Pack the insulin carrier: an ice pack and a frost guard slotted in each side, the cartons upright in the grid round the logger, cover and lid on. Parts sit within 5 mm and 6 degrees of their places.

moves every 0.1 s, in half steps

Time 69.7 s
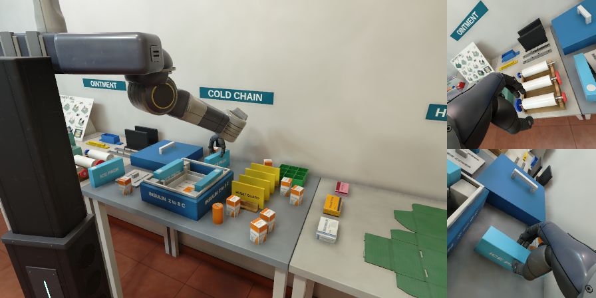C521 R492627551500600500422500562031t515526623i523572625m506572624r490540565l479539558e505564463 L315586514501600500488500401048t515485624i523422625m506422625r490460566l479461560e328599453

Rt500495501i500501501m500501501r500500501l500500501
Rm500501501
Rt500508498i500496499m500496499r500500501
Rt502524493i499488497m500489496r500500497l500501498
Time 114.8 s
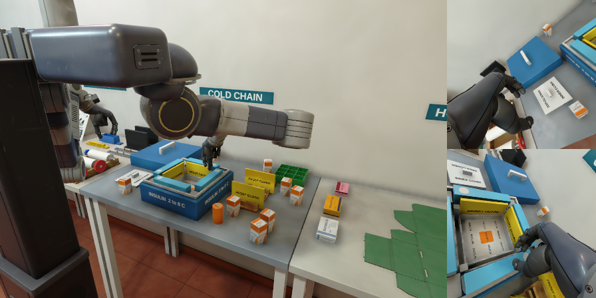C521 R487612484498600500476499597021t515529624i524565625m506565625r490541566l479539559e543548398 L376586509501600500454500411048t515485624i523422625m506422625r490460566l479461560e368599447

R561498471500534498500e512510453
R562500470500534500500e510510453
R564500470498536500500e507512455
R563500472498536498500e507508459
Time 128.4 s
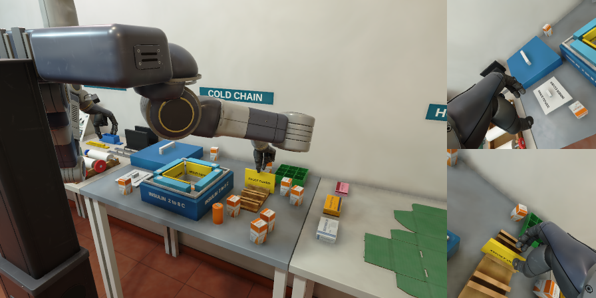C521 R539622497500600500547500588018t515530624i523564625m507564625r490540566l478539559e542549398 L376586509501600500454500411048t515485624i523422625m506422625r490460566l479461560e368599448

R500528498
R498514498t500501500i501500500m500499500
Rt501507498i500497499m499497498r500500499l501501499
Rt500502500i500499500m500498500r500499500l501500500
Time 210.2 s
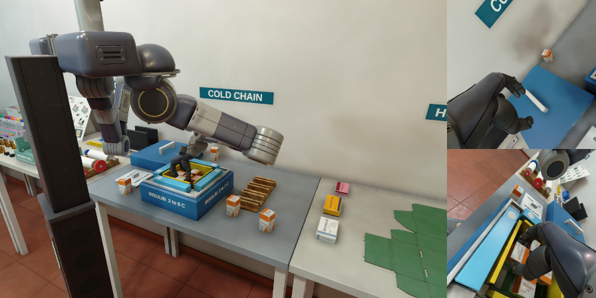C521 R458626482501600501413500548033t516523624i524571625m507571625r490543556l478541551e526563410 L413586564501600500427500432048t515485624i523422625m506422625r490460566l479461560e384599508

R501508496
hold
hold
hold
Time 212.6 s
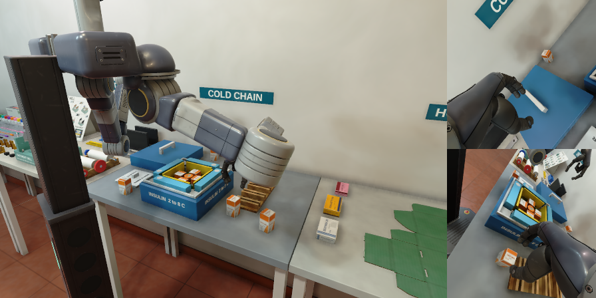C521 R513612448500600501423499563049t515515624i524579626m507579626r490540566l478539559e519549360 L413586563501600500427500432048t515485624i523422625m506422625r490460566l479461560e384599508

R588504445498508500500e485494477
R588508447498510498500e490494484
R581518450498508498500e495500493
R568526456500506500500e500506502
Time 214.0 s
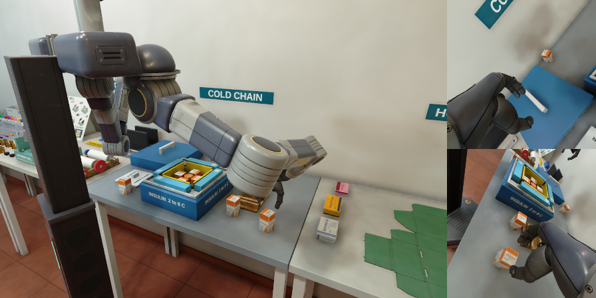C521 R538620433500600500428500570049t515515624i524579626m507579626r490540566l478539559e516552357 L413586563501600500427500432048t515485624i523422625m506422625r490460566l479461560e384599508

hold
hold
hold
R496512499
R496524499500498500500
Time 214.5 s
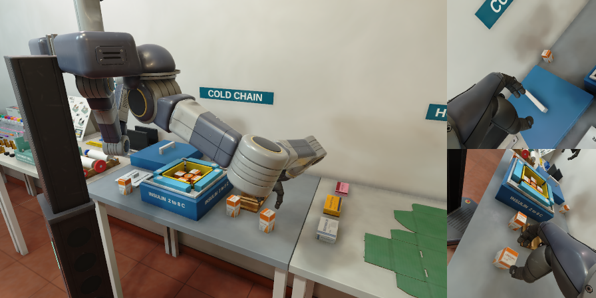C521 R538621433500600500428500570049t515515624i524579626m507579626r490540566l478539559e516553357 L413586563501600500427500432048t515485624i523422625m506422625r490460566l479461560e384599508

R496534499
R498540500t500503500i500496500m500497500
R498538500t500505500i500498500m500497499e502512511
R498528500t500503500i500497500e505504509
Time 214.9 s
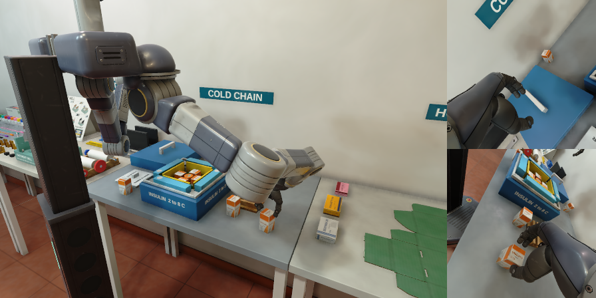C521 R537630433500600500428500569045t515517624i524576626m507577626r490540566l478539559e516556359 L413586563501600500427500432048t515485624i523422625m506422625r490460566l479461560e384599508

R498514500t500504500i500498500m500497500e503506507
Rt499500500i500499500m500499500e501506504
hold
Rt500503500i500495500m500496500
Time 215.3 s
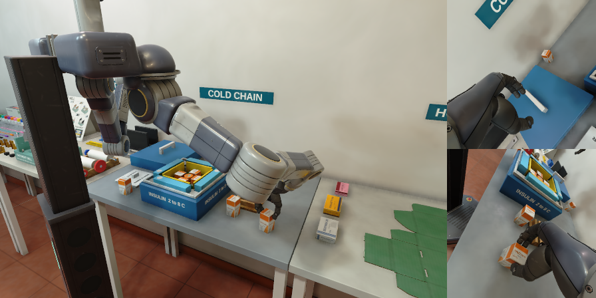C521 R537632433500600500428500569041t515519624i524575626m507575625r490540566l478539559e516557360 L413586563501600500427500432048t515485624i523422625m506422625r490460566l479461560e384599508

Rt500505500m500495500
Ri500494500
Rt500501500i500499500m499500500
Rt501505499i500497499m500498499
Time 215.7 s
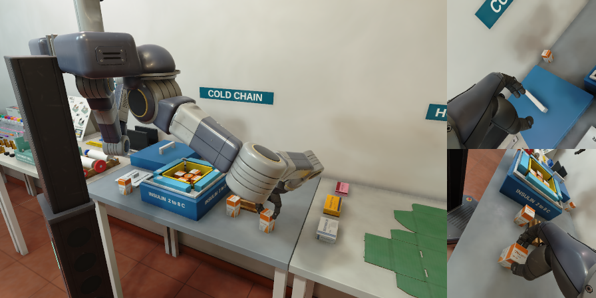C521 R537632433500600500428500569035t515521625i524571626m507572625r490540566l478539559e516557360 L413586563501600500427500432048t515485624i523422625m506422625r490460566l479461560e384599508

Rt501510498i500496499m500496499r500500497l501500498
Rt501512497i499494498m500495498
Rt501511498i499494499r500500497l501500497
Rt501511498i499493499m499494499r500500497
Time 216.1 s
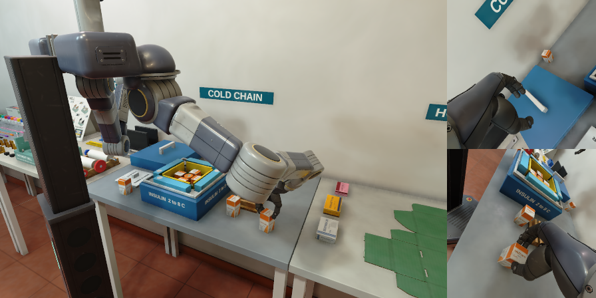C521 R537632433500600500428500569033t515522624i524571625m506571625r490540563l479539557e516557360 L413586563501600500427500432048t515485624i523422625m506422625r490460566l479461560e384599508

Rl500500498
Rr500500497l500500498
R498496500
R498482500r500501497l500501498
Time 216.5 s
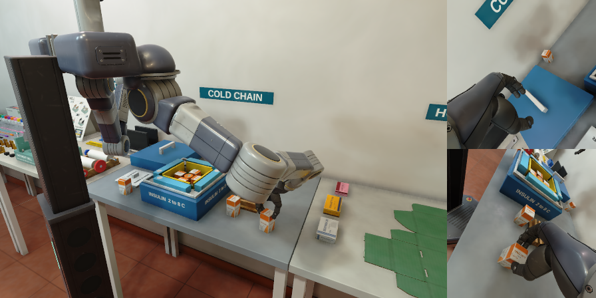C521 R537632433500600500428500569033t515522624i523570626m506570625r490540560l479540554e516557360 L413586563501600500427500432048t515485624i523422625m506422625r490460566l479461560e384599508

R496460499
R489434504498498500500t500512498m500495498r500501498l500501498
R480414509e508458489
R467408519500496500500r499501498l500501498e508454489
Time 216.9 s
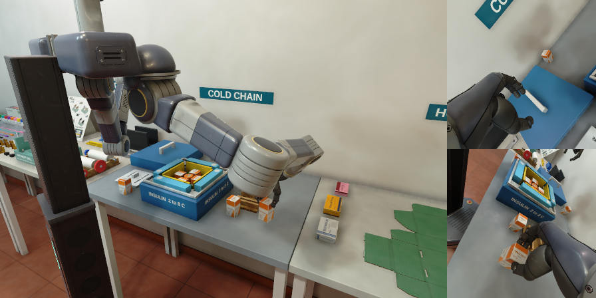C521 R536618435500600499427501568033t515522624i523570626m506570625r490541557l478541552e516551357 L413586563501600500427500432048t515485624i523422625m506422625r490460566l479461560e384599508

R449412528e507460493
R433428538500494500500e510472502
R420446546500492500500r500502499e516480515
R410468552500492502500e520488524
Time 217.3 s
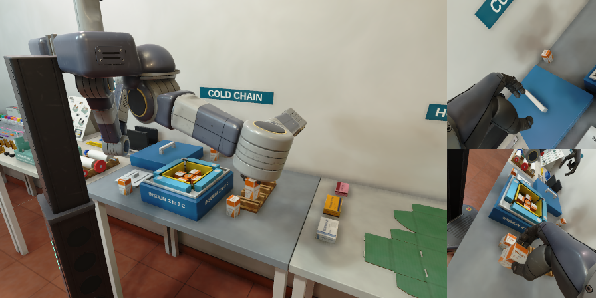C521 R522602443501600499424501565033t514522624i523570626m506570625r490542556l478542551e519544357 L413586563501600500427500432048t515485624i523422625m506422625r490460566l479461560e384599508

R408484556502492502500e523496532
R406494556502490500500e527502545
R406498556500490500500e531504556
R406498556500492500500e532506562
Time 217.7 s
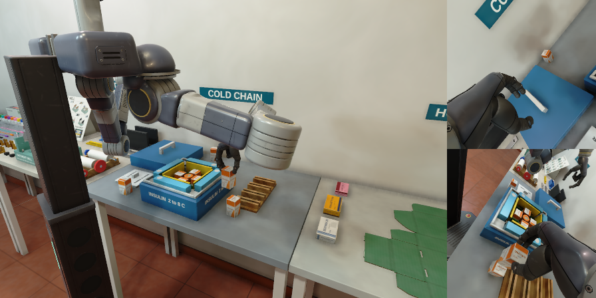C521 R502601455500600499419501559033t514522624i523570626m506570625r490543555l478542551e525543367 L413586563501600500427500432048t515485624i523422625m506422625r490460566l479461560e384599508

R406498556502492500500e531506572
R404500553502490500500e529504582
R406500554502490500500e528500592
R410500552502492500500
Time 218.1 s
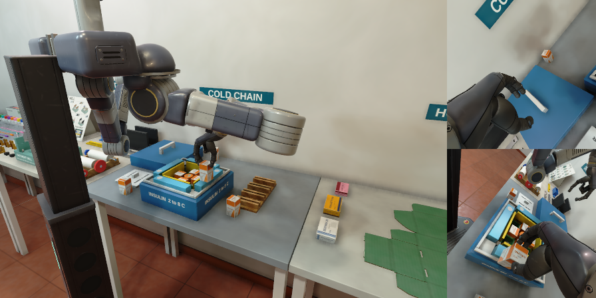C521 R481601468500600500415501553033t514522624i523570626m506570625r490543555l478542551e532544385 L413586563501600500427500432048t515485624i523422625m506422625r490460566l479461560e384599508

R419500548500494500500
R438504534500494500500
R460508522502496500500
R480506509
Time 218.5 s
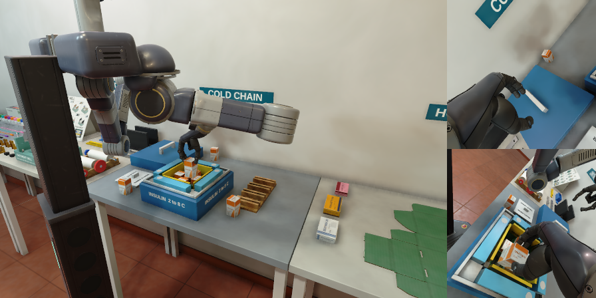C521 R468602477501600499413501550033t514522624i523570626m506570625r490543555l478542551e533545402 L413586563501600500427500432048t515485624i523422625m506422625r490460566l479461560e384599508

hold
hold
hold
hold
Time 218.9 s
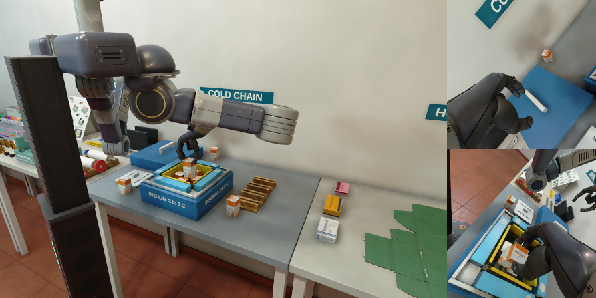C521 R467602477500600500413500550033t514522624i523570626m506570625r490543555l478542551e533546402 L413586563501600500427500432048t515485624i523422625m506422625r490460566l479461560e384599508

hold
hold
R501498496
hold
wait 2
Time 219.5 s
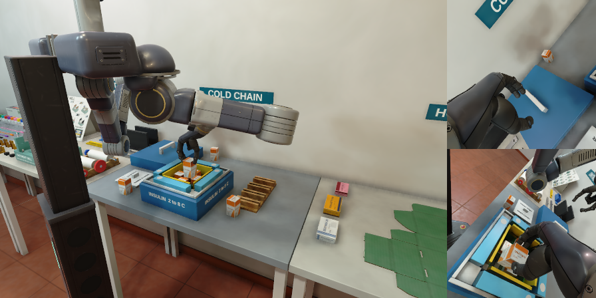C521 R467602477500600500413500550033t514522624i523570626m506570625r490543555l478542551e533546402 L413586563501600500427500432048t515485624i523422625m506422625r490460566l479461560e384599508

R496510497501500496500e501494506
R492522497502500490500e502490514
R488534496505502485500e501494520
R487544494507502483500e498500522
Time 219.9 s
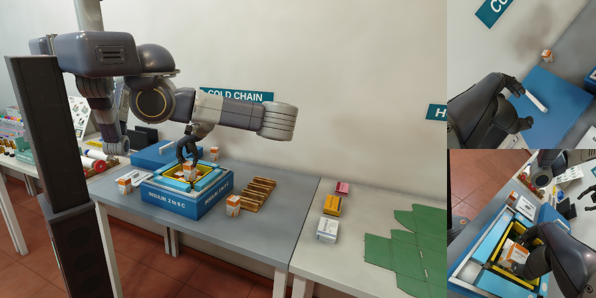C521 R466607477507600501414506550033t514522624i523570626m506570625r490543555l478542551e533544405 L413586563501600500427500432048t515485624i523422625m506422625r490460566l479461560e384599508

R487546494507500483500
R490540496504500487500
R494528497
R498516498500500498500
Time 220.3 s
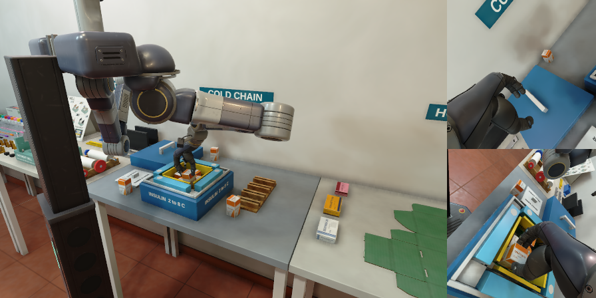C521 R465615476516599504415512551033t514522624i523570626m506570625r490543555l478542551e533546409 L413586563501600500427500432048t515485624i523422625m506422625r490460566l479461560e384599508

R495508495
R489504494
R493504495500500502500
R500506498497500504500
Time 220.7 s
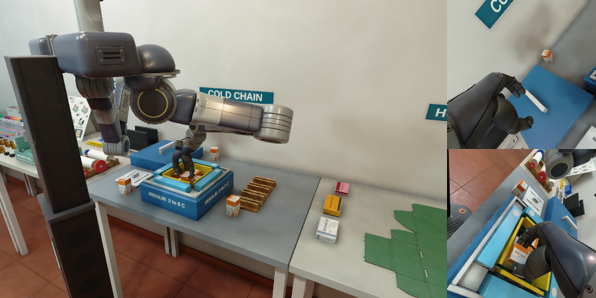C521 R463617476516599504415512551033t514522624i523570626m506570625r490543555l478542551e532548409 L413586563501600500427500432048t515485624i523422625m506422625r490460566l479461560e384599508

R509512506490500511500
R514518512483502516500
R513520510490502513500e497508504
R506518501499500506500
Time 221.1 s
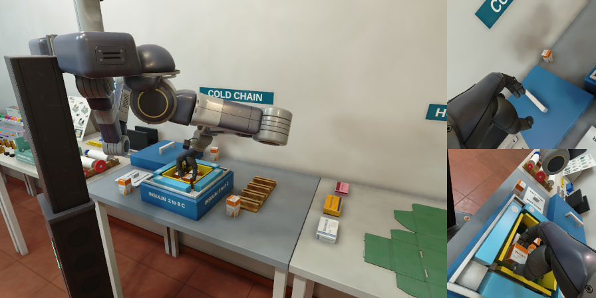C521 R466621478508600496414509550033t514522624i523570626m506570625r490543555l478542551e532549410 L413586563501600500427500432048t515485624i523422625m506422625r490460566l479461560e384599508

R501510496
hold
hold
hold
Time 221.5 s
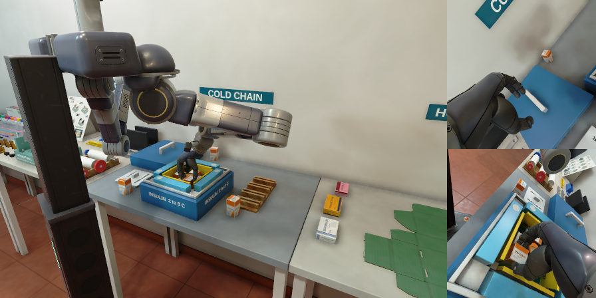C521 R466622477507600496414508550033t514522624i523570626m506570625r490543555l478542551e532550409 L413586563501600500427500432048t515485624i523422625m506422625r490460566l479461560e384599508

R500502500t502509498i499495499m500496499
R500504498t501503500i500498500m500499500
Rt500499500i500501500m500501500
R498498498t499498500i500502500m500502500
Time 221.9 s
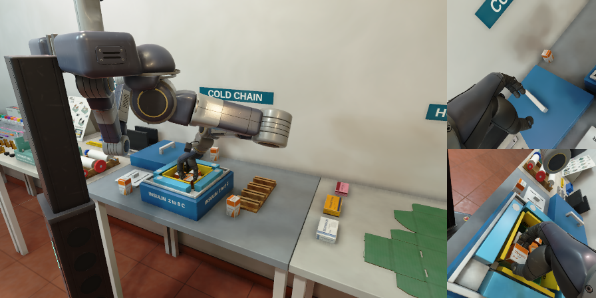C521 R466623477507600497414508550035t515521625i523570626m506571625r490543555l478542551e531550409 L413586563501600500427500432048t515485624i523422625m506422625r490460566l479461560e384599508

R498486498t500497500i500504500m500504500
R503468496t500501500i500501500m500501500
R522454487500502502500t500497500i500505500m500504500r500499502l500499501
R543450475r500498504l500499504
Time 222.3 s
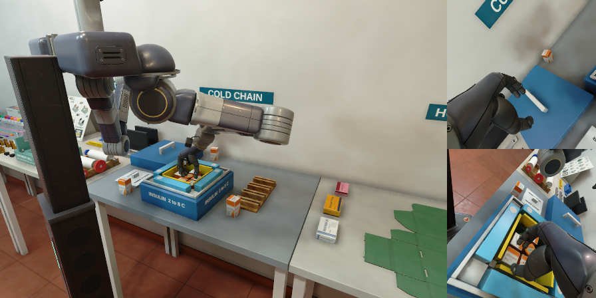C521 R468617477506600496414507551040t514519625i523574626m506574625r490543556l478541551e532547406 L413586563501600500427500432048t515485624i523422625m506422625r490460566l479461560e384599508

R567466462502504502500m500503500r500497505l500499503e505478418
R584484455503504505500t501498500i500502500m500502500r500499506l501499505e495488404
R591496452501506504500r500499503e487496403
R591500454501506504500t501498500i500501500m500502500r500500502l500500503e480506412
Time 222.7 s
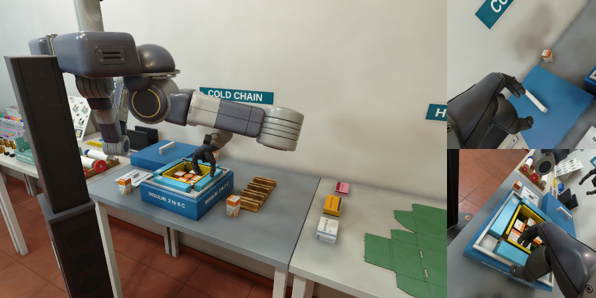C521 R485612468503600498416504554046t515516625i523578626m506577625r490541562l478540556e532544386 L413586563501600500427500432048t515485624i523422625m506422625r490460566l479461560e384599508

R589504454501506504500i500501500r500500502l500500502e476508423
R586508455502504502500i500501500r500500502e477506440
R580520458502504502500t500499500i500501500m500501500r500500502e479510454
R567530464502504502500r500500502l501500501e482516471
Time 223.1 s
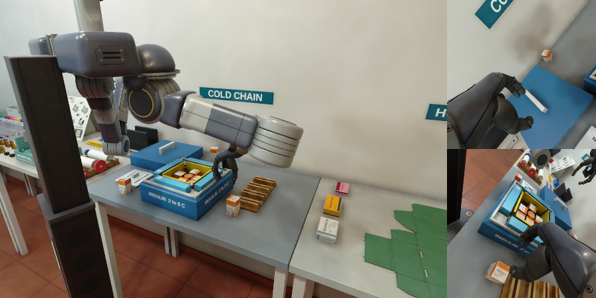C521 R504614458500600500418500557049t515515625i523579626m506579625r490540564l478540558e526547371 L413586563501600500427500432048t515485624i523422625m506422625r490460566l479461560e384599508

R540534478
R513532492l500499501
R500520498
hold
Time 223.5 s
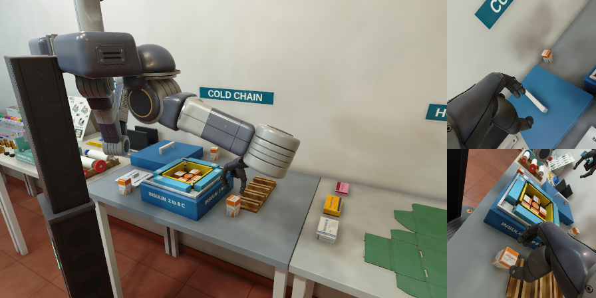C521 R509621455499600500419500558050t515514625i523579626m506579625r490540566l478539560e524550369 L413586563501600500427500432048t515485624i523422625m506422625r490460566l479461560e384599508

hold
R498498500
hold
hold
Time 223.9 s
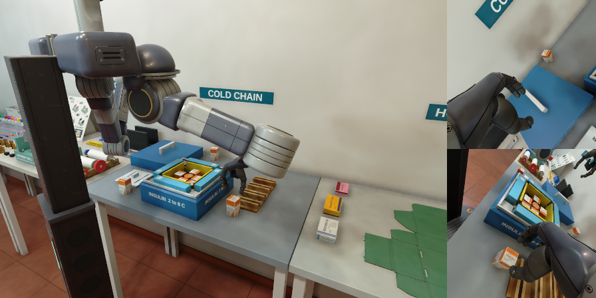C521 R509621455500600500418500558050t515514625i523579626m506579625r490540566l478539560e524550369 L413586563501600500427500432048t515485624i523422625m506422625r490460566l479461560e384599508

hold
hold
hold
R498510500
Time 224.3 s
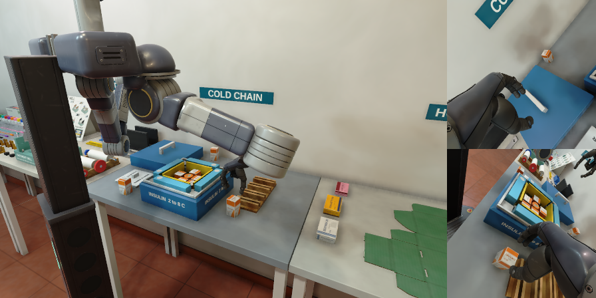C521 R509621455500600500419500558050t515514625i523579626m506579625r490540566l478539560e524550370 L413586563501600500427500432048t515485624i523422625m506422625r490460566l479461560e384599508

R498524500
R498536500
R498540500t500504500i500496500m500496500e497518508
R498534500i500498500m500498500e499514508
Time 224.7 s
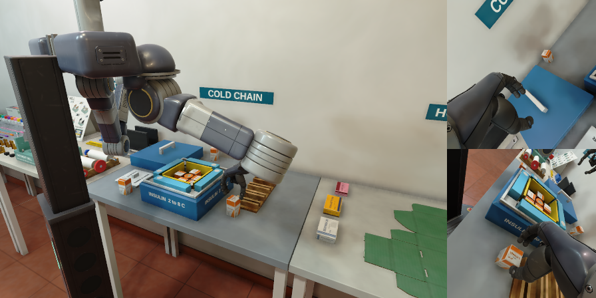C521 R509628455500600500419500558049t515515625i523578626m506579625r490540566l478539560e524554371 L413586563501600500427500432048t515485624i523422625m506422625r490460566l479461560e384599508

R498528500i500497500m500497500e497516506
R498514498t500503500i500498500m500498500l501500500e498508502
R498504498t500507499i500495499m500496499r500500498l501501498
Rt499500500i500499500m500499500r500500501l501500500
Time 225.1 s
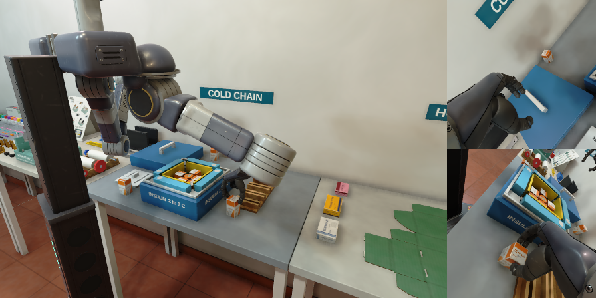C521 R509632455500600500418500558040t515520624i523574625m506575625r490540566l479539559e523556371 L413586563501600500427500432048t515485624i523422625m506422625r490460566l479461560e384599508

Rt500503500i500496500m500496500r500500501
Rt500499500i500496500m500496500r500500501l500500501
Ri500495500m500495500
Rt500501500i500499500m500501500
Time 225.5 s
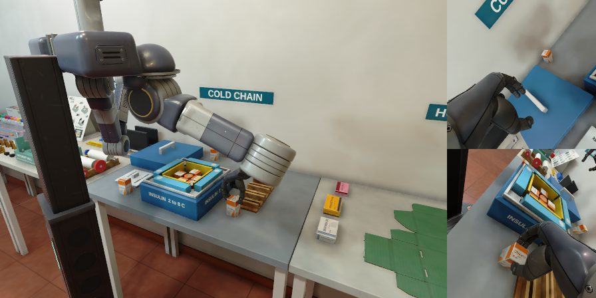C521 R509632455500600500418500558036t515520624i524571625m506571625r490540566l479539560e523556372 L413586563501600500427500432048t515485624i523422625m506422625r490460566l479461560e384599508

Rt500507499i500499500m500500499r500500499l500500499
Rt501512498i500498499m500497499r500500497l500500497
Rt501513498i499495499m500495499
Rt501511498i499494499r500500497l501500497
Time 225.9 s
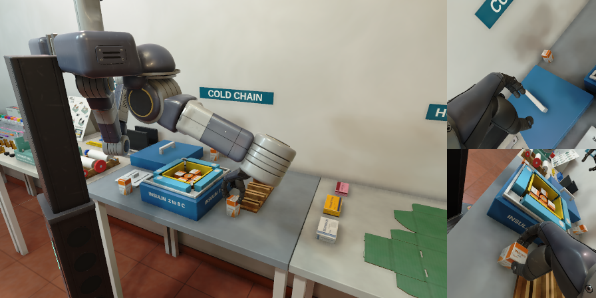C521 R509632455500600500418500558034t515523624i524571625m506572625r490540564l479539557e523556372 L413586563501600500427500432048t515485624i523422625m506422625r490460566l479461560e384599508

Ri499493499m500494499r500500497l501501498
Rl501501498
Rr500500497l500500498
R498496500
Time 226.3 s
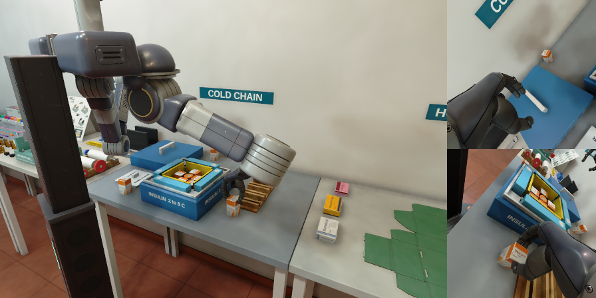C521 R509632455500600500418500558033t515523624i523571626m506571625r490540561l479540555e523556371 L413586563501600500427500432048t515485624i523422625m506422625r490460566l479461560e384599508

R498482500t501511498r500501497l500500498
R498464500
R495442503
R490422509r499501498l500501498e514460500
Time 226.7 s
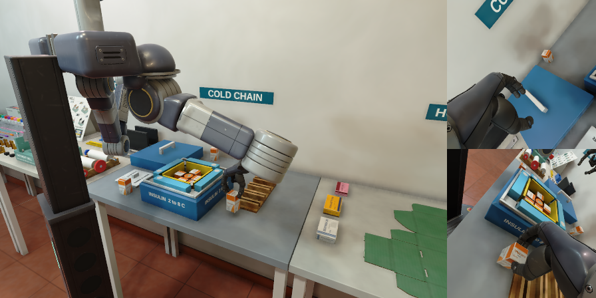C521 R509624456500600500419500558033t515523624i523571626m506571625r490541558l479540553e524552370 L413586563501600500427500432048t515485624i523422625m506422625r490460566l479461560e384599508

R481412519e520452513
R473412532500498500500e522454524
R462424547500496500500r500501499l500501499e525466545
R450440559500496500500e526476563
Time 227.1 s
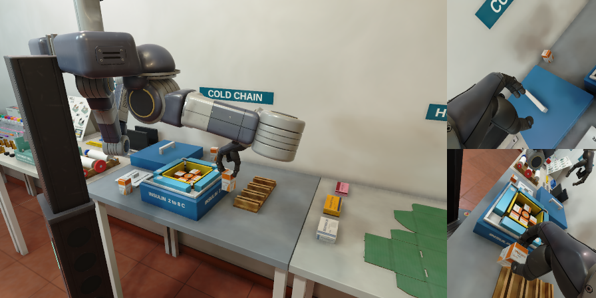C521 R504606463500600500418500557033t515523624i523571626m506571625r490542556l478541551e529543376 L413586563501600500427500432048t515485624i523422625m506422625r490460566l479461560e384599508

R442462570500494502500e526486577
R439480577500494500500e523490593
R437492579502494500500e515500598
R437496577502494500500e506504600
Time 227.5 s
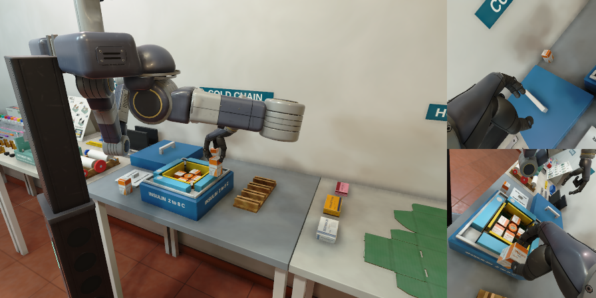C521 R491601480500600500415500553033t515523624i523571626m506571625r490542556l478542551e534540395 L413586563501600500427500432048t515485624i523422625m506422625r490460566l479461560e384599508

R440500571502496500500e501498593
R447502564502496500500
R460504548
R473508530500498500500
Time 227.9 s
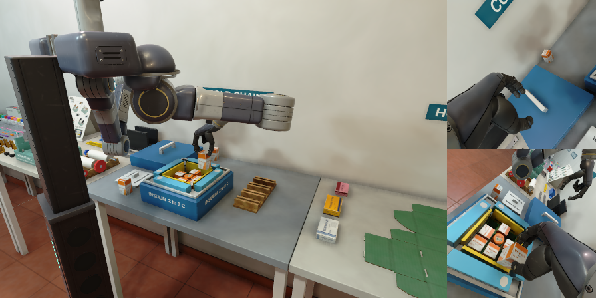C521 R479601494500600500414500550033t515523624i523571626m506571625r490542556l478542551e533541413 L413586563501600500427500432048t515485624i523422625m506422625r490460566l479461560e384599508

R488506512
hold
R501498496502500500500
hold
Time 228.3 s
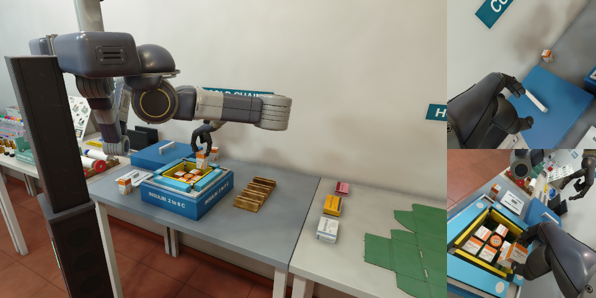C521 R478602496500600500413500550033t515523624i523571626m506571625r490542556l478542551e532541416 L413586563501600500427500432048t515485624i523422625m506422625r490460566l479461560e384599508

hold
hold
R498510500496500497500
R498524502492500497500
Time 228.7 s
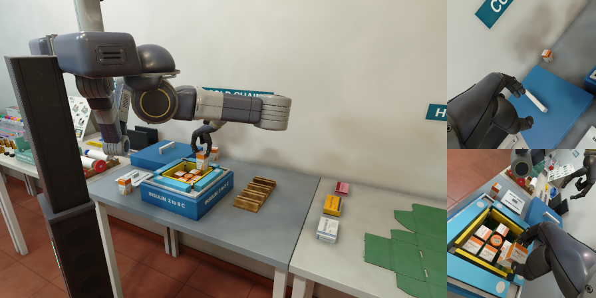C521 R478604496501600498413502550033t515523624i523571626m506571625r490542556l478542551e532541417 L413586563501600500427500432048t515485624i523422625m506422625r490460566l479461560e384599508

R497538506488500496500e490504537
R497548508485502493500e487506544
R497546508485500493500e488506539
R497536504488500496500
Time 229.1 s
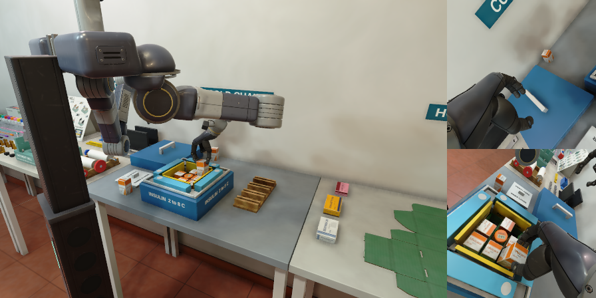C521 R478614498505599487414510549033t515523624i523571626m506571625r490542556l478542551e530543425 L413586563501600500427500432048t515485624i523422625m506422625r490460566l479461560e384599508

R498524500
R498516498
R499508504
R499504508
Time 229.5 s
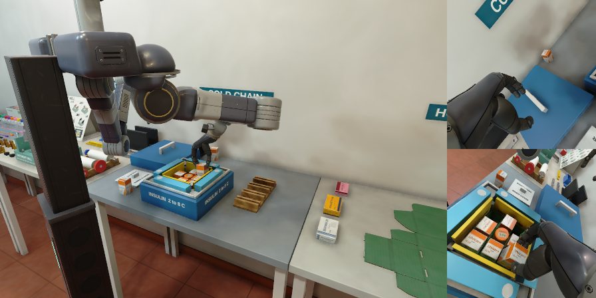C521 R478617499505599486414511549033t515523624i523571626m506571625r490542556l478542551e529545427 L413586563501600500427500432048t515485624i523422625m506422625r490460566l479461560e384599508

R497504504502500500500
R499506496506500499500
R498512486515500496500
R496516477521500495500
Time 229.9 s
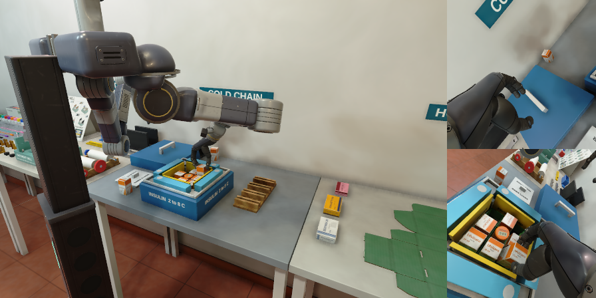C521 R477619498507600493414509550033t515523624i523571626m506571625r490542556l478542551e529546425 L413586563501600500427500432048t515485624i523422625m506422625r490460566l479461560e384599508

R497518479516498499500
R500518490508498501500e503508484
R500510498e501502496
R500502500
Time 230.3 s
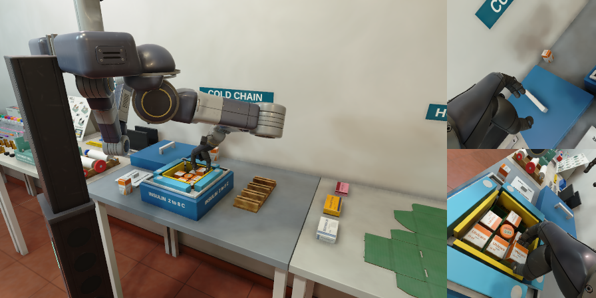C521 R477622497506600499413506550033t515523624i523571626m506571625r490542556l478542551e530548420 L413586563501600500427500432048t515485624i523422625m506422625r490460566l479461560e384599508

hold
Rm499494498r500501500
hold
hold
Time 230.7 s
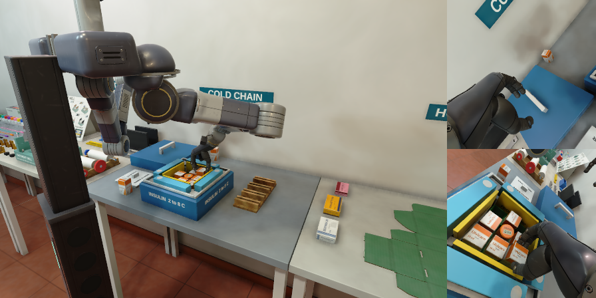C521 R477622497506600499413506550033t515523624i523571626m506571625r490543556l478542551e530548420 L413586563501600500427500432048t515485624i523422625m506422625r490460566l479461560e384599508

R501498496
hold
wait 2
R498500498t500505499i500497499m500497499
R498504498t500501500i500499500m500499500
